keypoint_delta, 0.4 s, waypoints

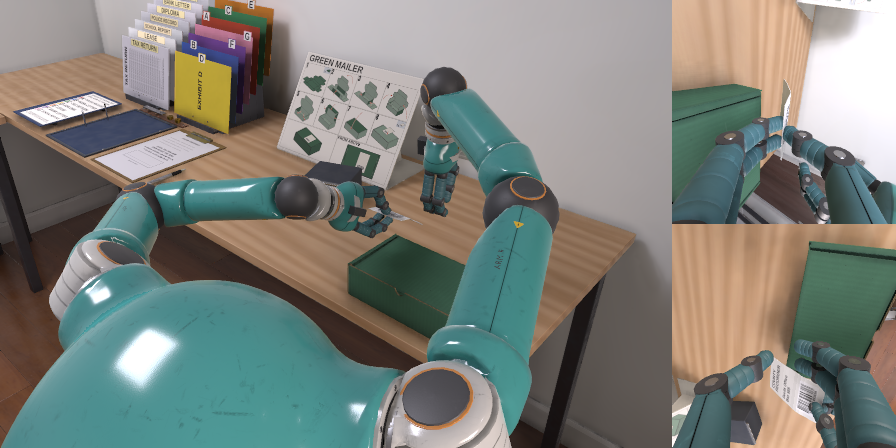R 197 536 989, 10 98 17, -50 20 -84, 22, tips 0 -20 145, 12 19 146, -12 19 147. L 88 567 1001, 66 47 59, 29 -88 37, 0, tips 0 6 145, 12 -6 147, -12 -8 146. Base. Camera 1487, 0 51 86, 100 0 0

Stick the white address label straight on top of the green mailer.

R501499500500501500500501500t500500500i500500500m500500500 L571497401512506480510505480t500492496i500508496m500506497 B500500500
